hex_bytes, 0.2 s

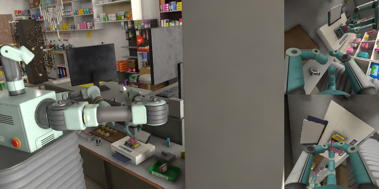R -84 598 1167, -3 98 18, -74 10 -67, 10, tips 0 -11 146, 12 7 146, -12 7 147. L -214 569 1286, 49 70 -51, 49 -71 -50, 10, tips 0 0 146, 16 -9 108, -17 -10 108. Base. Camera 699, -2 30 95, 100 7 0

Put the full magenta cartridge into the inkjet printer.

811809825800800800FFF80080080080080080080C8007F3800800800800800800EE5800800800800800800800800800800800800
